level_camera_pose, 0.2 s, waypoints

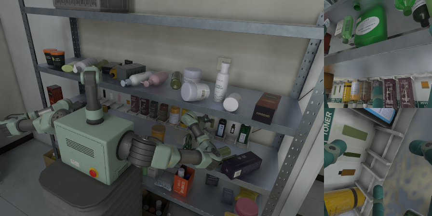R 329 684 1138, 60 57 57, -37 82 -44, 96, tips 0 -56 146, 48 28 146, -48 28 147. L -459 740 1141, 43 85 30, -85 27 46, 142, tips 0 82 147, 71 -41 147, -71 -41 147. Base. Camera 1766, 2 44 90, 100 -5 0
R582671535560557557463582456096t500500500i500500500m500500500 L385685535543585530415527546142t500500500i500500500m500500500 B500500500

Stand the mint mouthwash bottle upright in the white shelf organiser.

R569670532554569548432570477096 L385685535544584530416527546142
